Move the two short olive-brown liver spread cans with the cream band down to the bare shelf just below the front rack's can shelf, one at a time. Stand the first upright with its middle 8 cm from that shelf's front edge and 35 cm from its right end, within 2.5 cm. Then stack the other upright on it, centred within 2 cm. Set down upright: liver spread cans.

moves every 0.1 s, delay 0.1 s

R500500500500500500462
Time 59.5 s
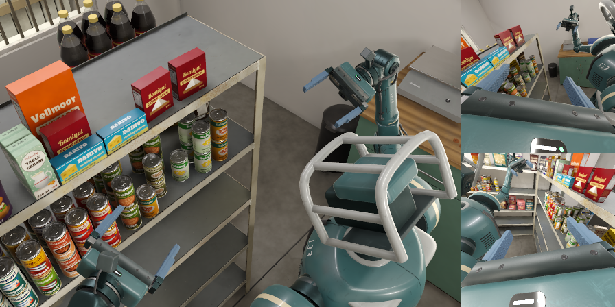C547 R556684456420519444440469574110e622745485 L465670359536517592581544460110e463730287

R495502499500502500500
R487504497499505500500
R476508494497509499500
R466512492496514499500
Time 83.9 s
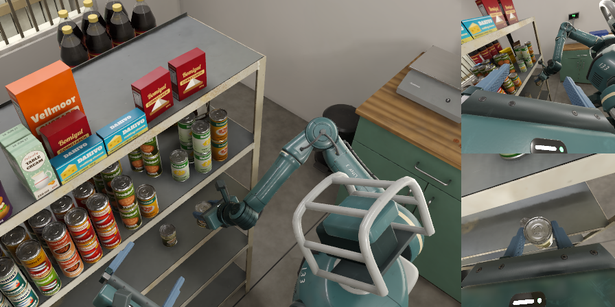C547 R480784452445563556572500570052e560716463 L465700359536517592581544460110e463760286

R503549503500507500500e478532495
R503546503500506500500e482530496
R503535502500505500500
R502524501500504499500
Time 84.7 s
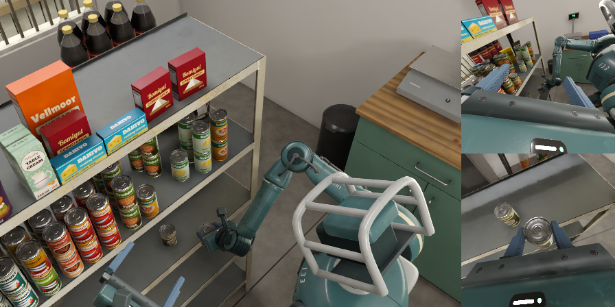C547 R482815454455563563581500558052e549734461 L465700359536517592581544460110e463760286

hold
R497502506
R493505513
R488509520
R483511525
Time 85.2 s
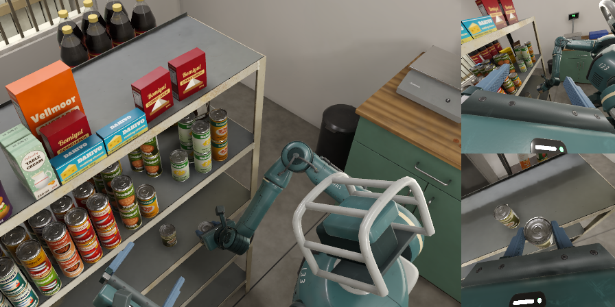C547 R480816456455563563581500558052e549735462 L465700359536517592581544460110e463760286

R482511527e500511503
R483509526e499509501
R486506520e498508500
R490504513e499505500
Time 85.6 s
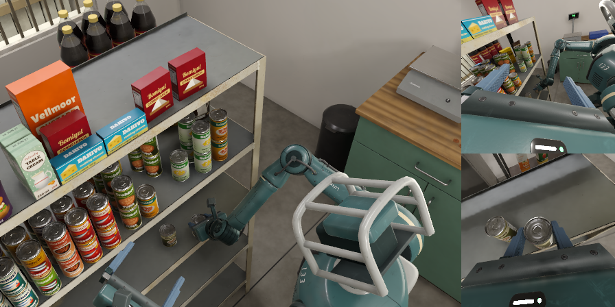C547 R473821468455563563581500558052e549740463 L465700359536517592581544460110e464760286

R495502506
R499500502500500501500
hold
hold
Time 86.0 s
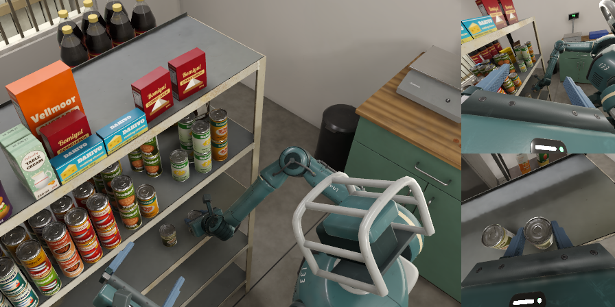C547 R470823472455563563581500558052e549742463 L465700359536517592581544460110e463760286

R500500499
R500502499
R500504499
R500505500
R500506500
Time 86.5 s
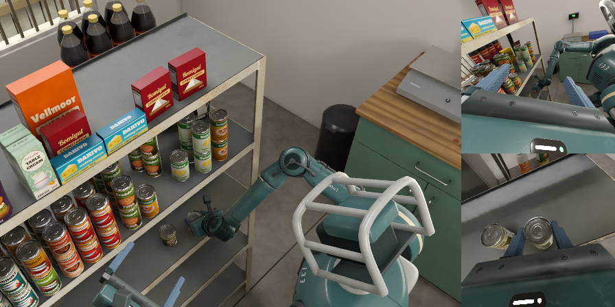C547 R470824471455563563581500558052e548742463 L465700359536517592581544460110e463760286

R500506500
R500505500e501507502
R500500500e500500500
hold
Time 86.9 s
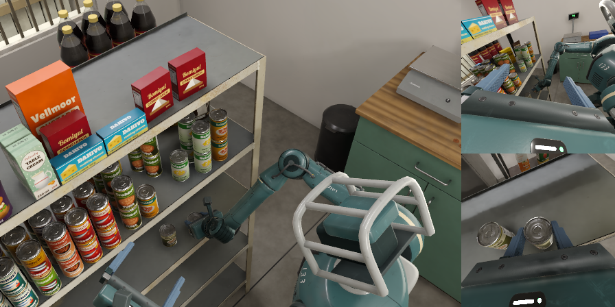C547 R470825471455562564581500558052e548744463 L465700359536517592581544460110e463760286

hold
hold
hold
hold
R500500500500500500520
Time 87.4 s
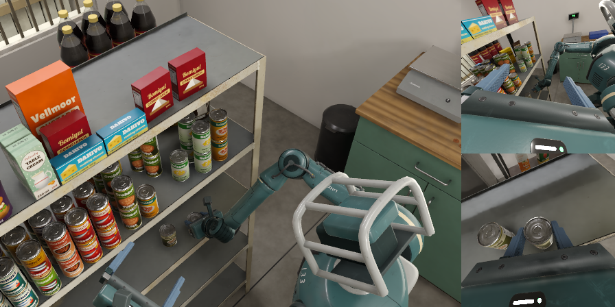C547 R470825471455563563581500558052e548744463 L465700359536517592581544460110e464760286

hold
hold
hold
hold
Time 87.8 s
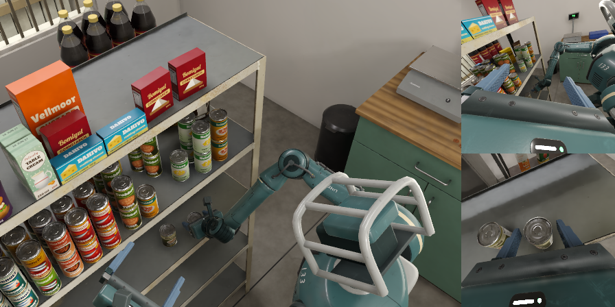C547 R470825471455563563581500558072e548744463 L465700359536517592581544460110e464760286

R500501501501500501500
R499503502504500502500
R498506503507500505500
R497508504510500507500
R497509504512500508500
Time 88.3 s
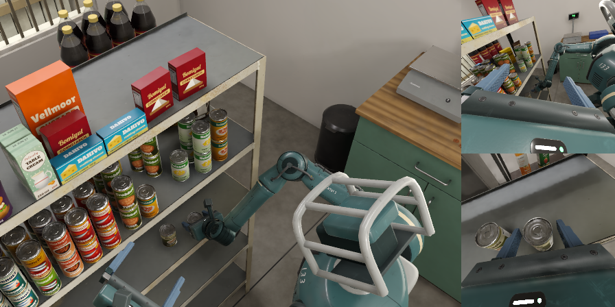C547 R470826472453559566581500558072e547746462 L465700359536517592581544460110e464760286

R497509504512500509500
R498508503510500507500
R498505503507500505500
R499502501504500503500
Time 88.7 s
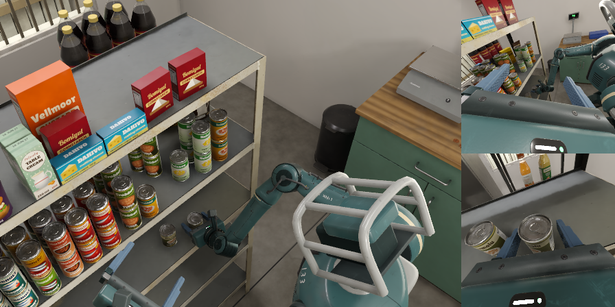C547 R469831474446539575581500558072e544755458 L465700359536517592581544460110e464760286

R500501500502500501500
hold
R500500500500500500468
hold
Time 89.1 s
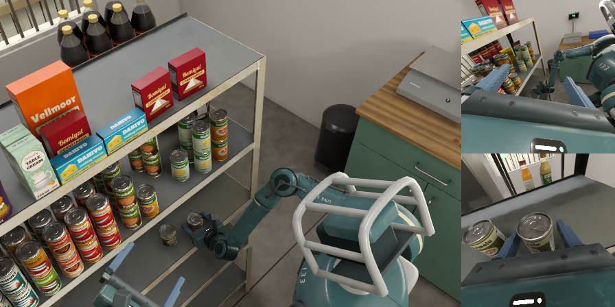C547 R468831474445534576581500558072e543757457 L465700359536517592581544460110e464760286

hold
hold
hold
hold
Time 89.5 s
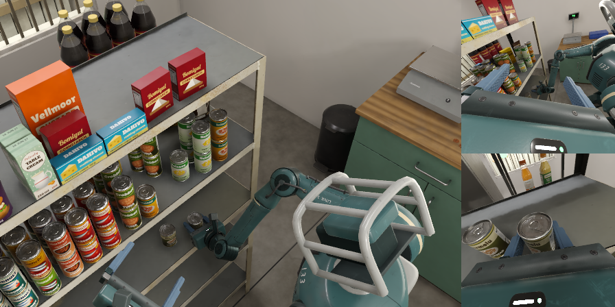C547 R468831474445534576581500558052e543757457 L465700359536517592581544460110e464760286

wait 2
R500492500
R500482500
R500469500e503473504
R499461499e504468504
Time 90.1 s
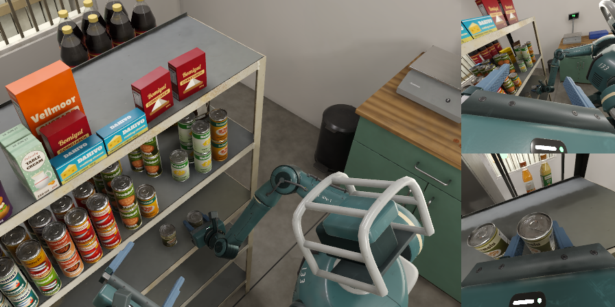C547 R468827474445535576581500558052e544754458 L465700359536517592581544460110e464760286

R494461496e503472501
R487468493e499480495
R476480487
R467490482
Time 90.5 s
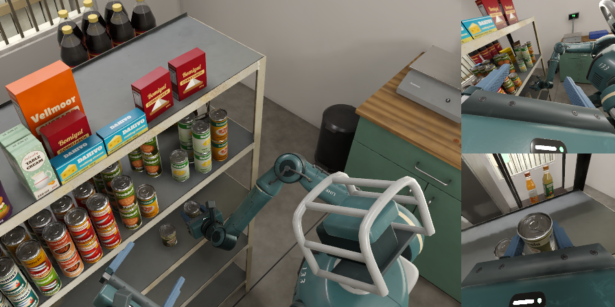C547 R466812473445535576581500558052e544742458 L465700359536517592581544460110e463760286

R465498479e484521478
R466502480e486527479
R474504485
R482504490
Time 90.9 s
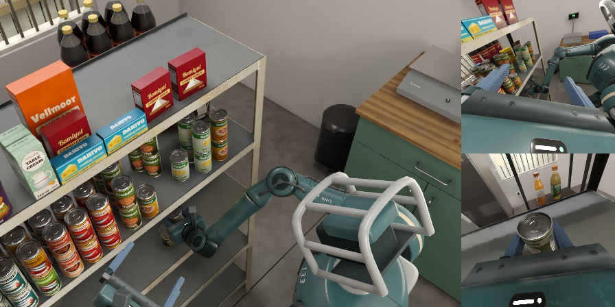C547 R451810465446535577582499558052e538749449 L465700359536517592581544460110e464760286

R491502495e498509494
R498501498
hold
hold
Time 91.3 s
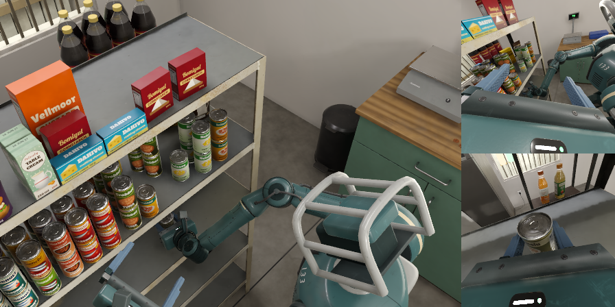C547 R446811462445535576581500558052e536754445 L465700359536517592581544460110e463760286

hold
R500502500
R500505500
R500506500
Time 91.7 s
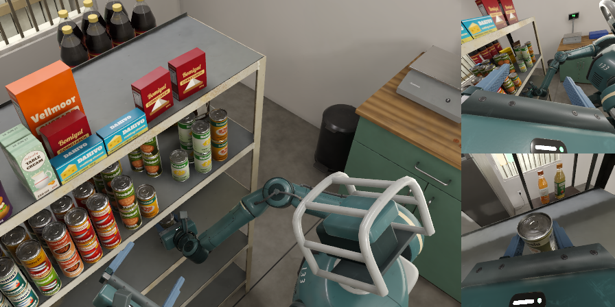C547 R446812462445534576581500558052e536754445 L465700359536517592581544460110e463760286

R500505500
R500505500
R500505500
R500500500
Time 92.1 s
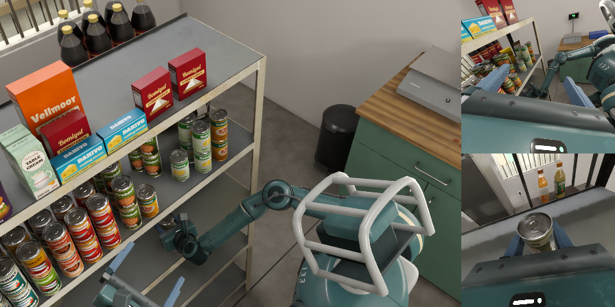C547 R446814462445534577581500558052e536756444 L465700359536517592581544460110e463760286

hold
hold
hold
hold
hold
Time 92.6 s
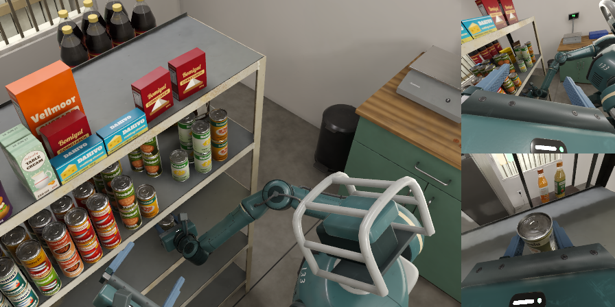C547 R446814462445534576581500558052e536756444 L465700359536517592581544460110e463760286

R500500500500500500524
hold
hold
hold
hold
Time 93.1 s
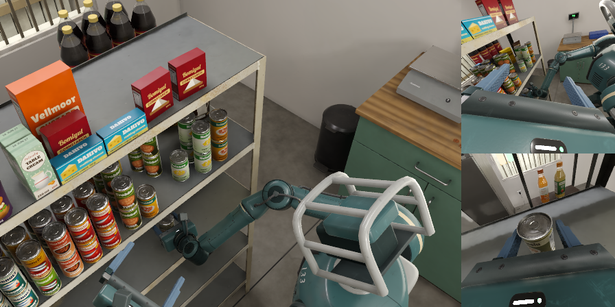C547 R446814462445534576581500558073e536756444 L465700359536517592581544460110e463760286

hold
R501500499
R506499492
R513499484
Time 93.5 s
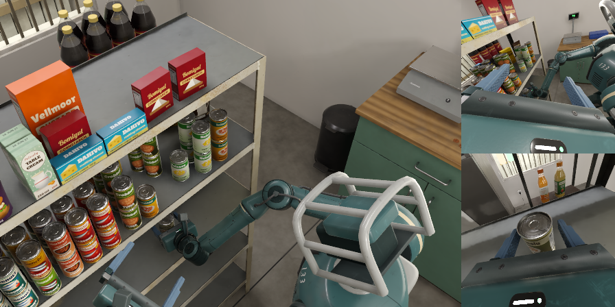C547 R446814461445534576581500558076e536756444 L465700359536517592581544460110e463760286

R520498472
R526498463
R529498460
R528498462
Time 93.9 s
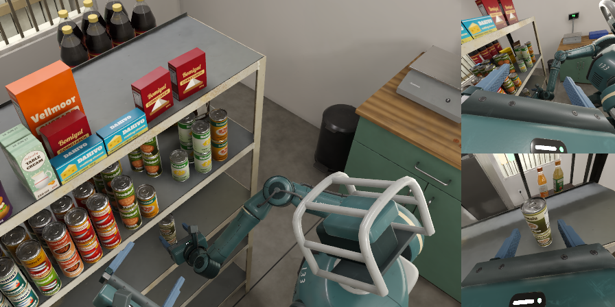C547 R456813448445534576581500559076e536753445 L465700359536517592581544460110e463760286

R522499470
R515500479e497496492
R507500489
hold
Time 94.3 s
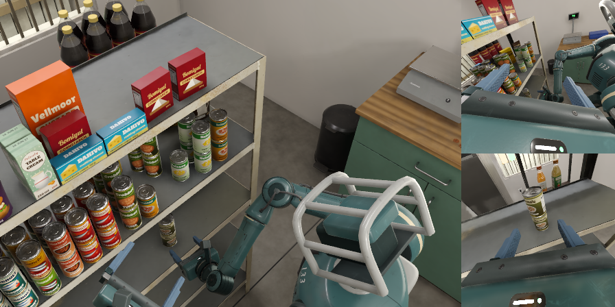C547 R464812436445534576581500559076e535751442 L465700359536517592581544460110e463760286

hold
hold
hold
hold
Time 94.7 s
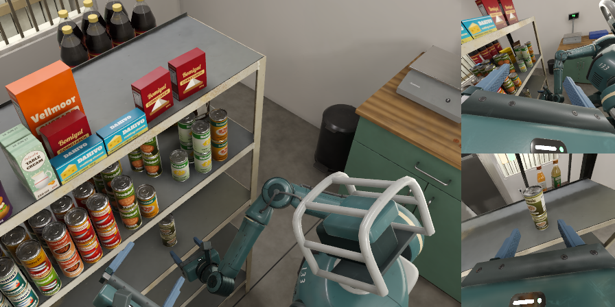C547 R464812436445534576581500558076e535751442 L465700359536517592581544460110e463760286

hold
hold
hold
hold
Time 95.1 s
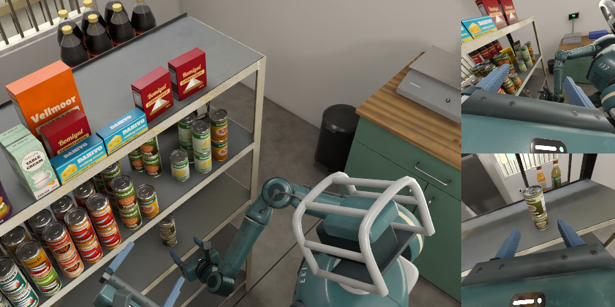C547 R464812436445534576581500558076e535751442 L465700359536517592581544460110e463760286

done
